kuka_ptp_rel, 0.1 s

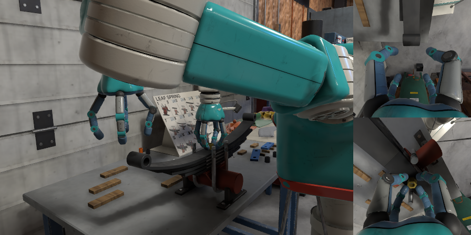R joints 92 20 -72 101 -89 90 -169, 342 31 157, 0 0 -100, 3 100 0, 27, tips 0 -20 123, 20 0 123, 0 21 123, -20 0 123. L joints 73 89 -50 117 -72 100 -93, 377 367 264, -1 -1 -100, -78 -63 1, 77, tips 0 45 123, 45 0 123, 0 -45 123, -45 0 123. Torso joints 425. Base. Camera 18 755 381, 51 -84 -17, -86 -52 -3

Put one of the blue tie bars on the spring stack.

R: PTP_REL {A1 -0.06, A2 -0.04, A3 -0.06, A4 -0.02, A5 -0.02, A6 -0.08, A7 0.29}
R: GRIP(21.1)
R: SET_thumb({thumb_x 0.0, thumb_y 5.4, thumb_z 0.7})
R: SET_index({index_x -4.7, index_y 0.0, index_z 0.5})
R: SET_middle({middle_x 0.0, middle_y -4.9, middle_z 0.0})
R: SET_ring({ring_x 4.7, ring_y 0.0, ring_z 0.1})
L: GRIP(76.5)
